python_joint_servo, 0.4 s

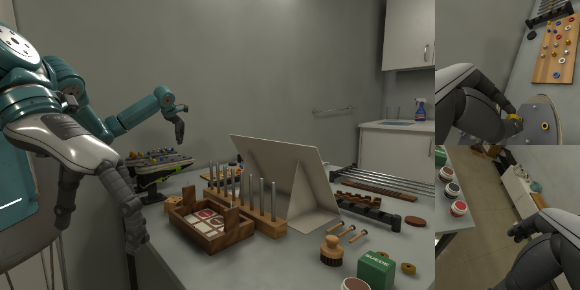R joints 102 16 -98 120 -123 92 -74, 409 -5 274, 0 0 -100, 100 0 0, 96, tips 15 -12 123, 21 106 124, 4 106 125. L joints -36 40 78 106 25 -99 53, 87 737 240, 0 1 -100, 22 -97 0, 2, tips 15 -35 124, 16 -59 125, 6 -45 65. Torso joints 376. Base. Camera 644 -198 416, -37 91 -18, 93 37 -4
right.servo_j([1.773, 0.271, -1.706, 2.101, -2.141, 1.598, -1.286])
right.gripper.move(0.096)
right.move_thumb(0.015, -0.012, 0.123)
right.move_index(0.021, 0.106, 0.124)
right.move_middle(0.004, 0.106, 0.125)
left.servo_j([-0.636, 0.702, 1.367, 1.848, 0.431, -1.731, 0.926])
left.gripper.move(0.002)
left.move_thumb(0.015, -0.035, 0.124)
left.move_index(0.016, -0.059, 0.125)
left.move_middle(0.006, -0.045, 0.065)
torso.move(0.376)
base.move(0.000, 0.000, 0.000)

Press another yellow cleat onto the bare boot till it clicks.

left.servo_j([-0.591, 0.636, 1.245, 1.925, 0.330, -1.788, 1.089])
left.gripper.move(0.000)
left.move_thumb(0.016, -0.040, 0.123)
left.move_index(0.016, -0.053, 0.123)
